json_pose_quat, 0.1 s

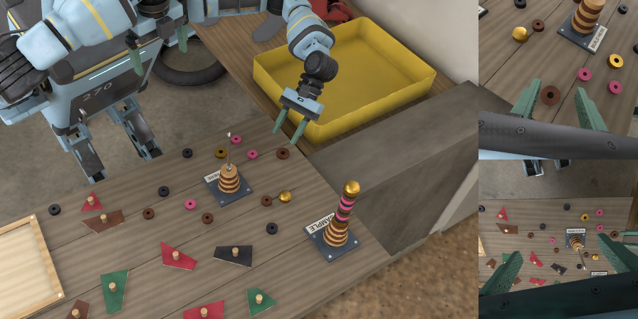R 365 18 374, 0 0 -100, 0 100 0, 110. L 539 270 74, 11 -69 -72, -99 -16 0, 50. Base. Camera 1081 -412 1033, -46 43 -78, 67 74 1
{"right": {"position": [0.365, 0.018, 0.374], "rotation": [0.001, 0.000, 1.000, 0.000], "gripper": 0.110}, "left": {"position": [0.539, 0.270, 0.074], "rotation": [0.245, 0.706, -0.601, 0.285], "gripper": 0.050}, "base": [0.000, 0.000, 0.000]}

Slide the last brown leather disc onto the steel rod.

{"right": {"position": [0.365, 0.017, 0.374]}, "left": {"position": [0.539, 0.274, 0.063], "rotation": [0.245, 0.706, -0.601, 0.284]}}
